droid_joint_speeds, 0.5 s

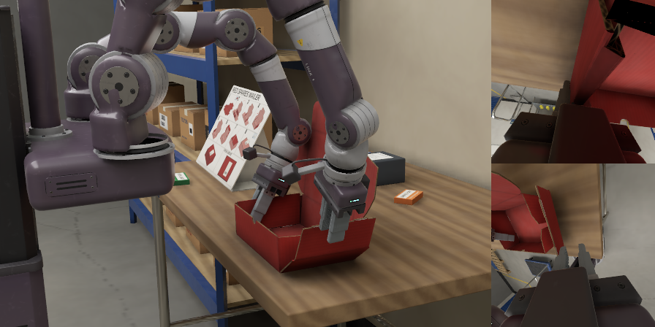R joints 28 17 55 85 41 38 -63, 383 -260 129, 8 42 -90, -1 -91 -42, 22. L joints -9 63 17 77 4 53 3, 390 125 39, -49 1 -87, -3 -100 0, 14. Torso joints 777. Base. Camera -134 -1180 494, 35 91 -23, 93 -37 -3

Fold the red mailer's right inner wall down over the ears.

[0.19, 0.73, 0.02, -0.56, 0.23, 0.32, -0.37, 0.76, 0.00, 0.00, 0.00, 0.01, 0.00, -0.01, 0.00, 0.88, 0.000, 0.000, 0.000, 0.000]
